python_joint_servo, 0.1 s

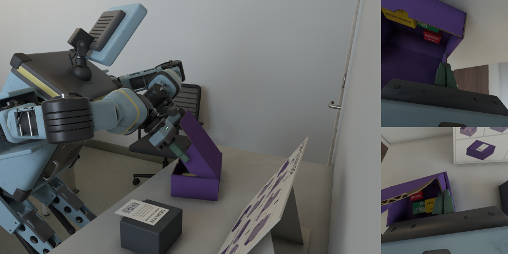R joints 141 36 -101 126 -126 79 95, 546 -110 135, 72 5 -69, 4 -100 -3, 2. L joints 141 28 -101 124 57 -89 107, 533 93 136, 71 6 -70, -14 99 -5, 2. Torso joints 309. Base. Camera 733 -1002 510, -18 94 -29, 98 20 4
right.servo_j([2.454, 0.628, -1.769, 2.198, -2.200, 1.386, 1.653])
right.gripper.move(0.002)
left.servo_j([2.465, 0.493, -1.760, 2.168, 0.994, -1.548, 1.873])
left.gripper.move(0.002)
torso.move(0.309)
base.move(0.000, 0.000, 0.000)

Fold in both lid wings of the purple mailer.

right.servo_j([2.373, 0.638, -1.865, 2.334, -2.563, 1.447, 1.831])
right.gripper.move(0.000)
left.servo_j([2.424, 0.441, -1.892, 2.279, 0.702, -1.657, 2.062])
left.gripper.move(0.000)
torso.move(0.310)
